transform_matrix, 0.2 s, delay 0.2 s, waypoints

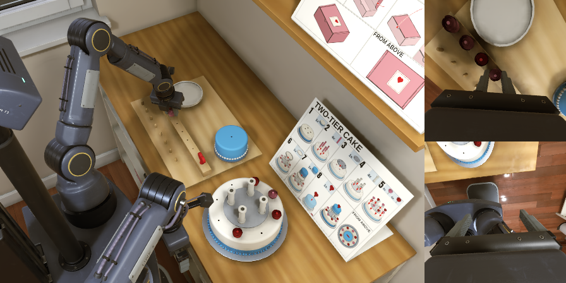R 200 -199 333, 0 0 -100, 0 -100 0, 110. L 452 414 63, 16 16 -97, 70 -71 0, 26. Base. Camera 95 -614 1238, 28 55 -78, 88 -47 -1
right matrix: 1.000 0.000 0.001 0.200 0.000 -1.000 0.001 -0.199 0.001 -0.001 -1.000 0.333; gripper: 0.110
left matrix: 0.693 0.702 0.161 0.452 0.684 -0.712 0.160 0.414 0.227 -0.001 -0.974 0.063; gripper: 0.026
base: 0.000 0.000 0.000

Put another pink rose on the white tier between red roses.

right matrix: 1.000 0.000 -0.001 0.200 0.000 -1.000 0.000 -0.200 -0.001 0.000 -1.000 0.333
left matrix: 0.691 0.702 0.171 0.452 0.685 -0.712 0.155 0.401 0.231 0.010 -0.973 0.119; gripper: 0.022
